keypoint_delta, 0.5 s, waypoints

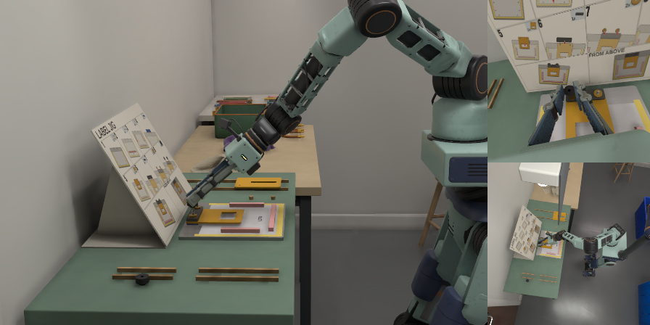R -125 437 1534, -76 65 -6, -7 0 100, 24. Base. Camera 514, 0 23 97, 100 2 0

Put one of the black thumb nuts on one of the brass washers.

R501509499498501524502501476
